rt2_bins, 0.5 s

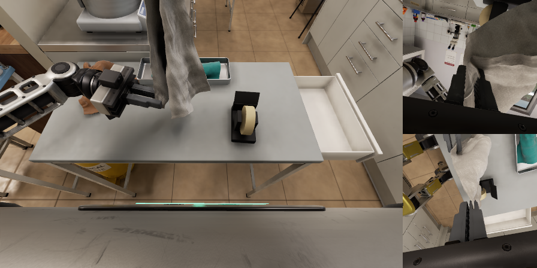R 378 42 1164, -7 -17 -98, 99 -9 -6, 2. L 349 98 957, -21 -97 -8, 98 -21 0, 14. Base. Head 0 62. Camera 104 0 1254, 47 0 -88, 0 -100 0

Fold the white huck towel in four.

0 128 128 128 128 128 128 242 129 126 127 128 128 128 239 128 128 128 128 128
